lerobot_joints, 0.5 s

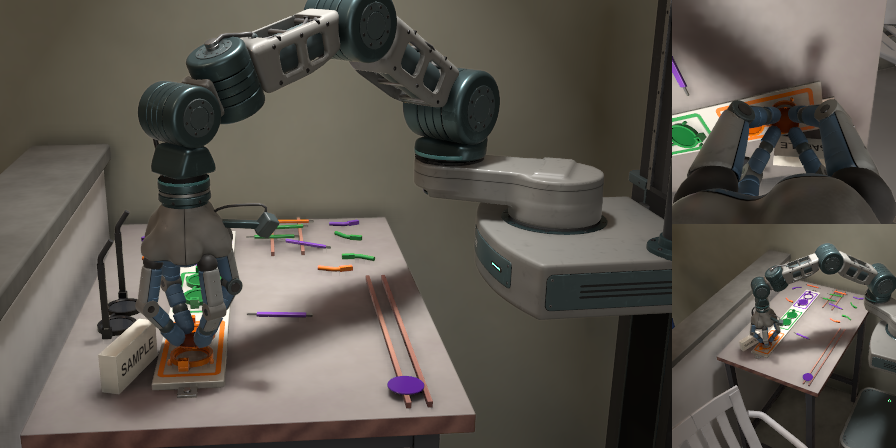R joints 28 -67 51 62 0 67 9, 597 238 50, -1 0 -100, 87 50 -1, 22, tips 0 -19 157, 21 0 158, 0 22 157, -20 0 157. Torso joints 546. Base. Camera 540 1222 494, -11 -94 -31, -99 12 0
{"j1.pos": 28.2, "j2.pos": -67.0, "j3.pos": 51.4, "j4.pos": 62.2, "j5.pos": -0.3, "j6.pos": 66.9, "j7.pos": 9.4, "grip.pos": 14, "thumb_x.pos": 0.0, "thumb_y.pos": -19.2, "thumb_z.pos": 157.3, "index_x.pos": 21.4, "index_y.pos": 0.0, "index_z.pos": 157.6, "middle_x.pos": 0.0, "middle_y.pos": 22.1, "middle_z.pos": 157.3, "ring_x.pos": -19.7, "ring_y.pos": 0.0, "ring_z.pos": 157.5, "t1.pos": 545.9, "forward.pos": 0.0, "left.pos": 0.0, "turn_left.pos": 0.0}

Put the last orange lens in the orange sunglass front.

{"j1.pos": 28.0, "j2.pos": -66.7, "j3.pos": 52.0, "j4.pos": 61.9, "j5.pos": 0.3, "j6.pos": 66.2, "j7.pos": 8.9, "grip.pos": 4, "thumb_x.pos": 0.0, "thumb_y.pos": -13.7, "thumb_z.pos": 154.8, "index_x.pos": 12.0, "index_y.pos": 0.0, "index_z.pos": 153.7, "middle_x.pos": 0.0, "middle_y.pos": 13.4, "middle_z.pos": 153.3, "ring_x.pos": -10.2, "ring_y.pos": 0.0, "ring_z.pos": 153.1, "t1.pos": 545.9, "forward.pos": 0.2, "left.pos": 0.0, "turn_left.pos": 0.0}
